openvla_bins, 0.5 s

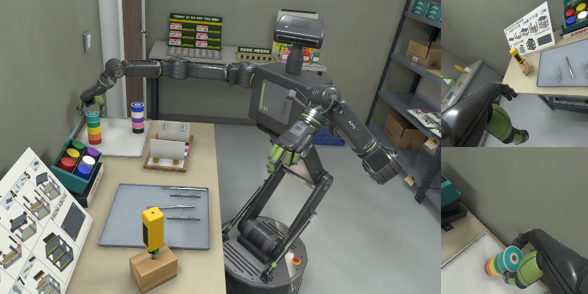R -536 -134 1467, -8 87 49, -97 5 -25, 48, tips 15 14 124, 24 77 126, 6 77 125, -10 42 56, -22 42 51. L 177 53 998, -10 86 50, 75 -26 61, 74, tips 15 -2 124, 24 -91 125, 7 -91 125, -10 -40 66, -21 -39 59. Base. Camera 1652, 9 -86 -50

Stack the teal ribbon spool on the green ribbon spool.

128 129 128 128 126 127 153 127 110 130 129 139 129 128 139 130 128 127 128 128 128 128 128 128 128 128 128 128 196 128 128 128 128 128 128 128 128 128 128 128 128 128 128 128 128 128 128
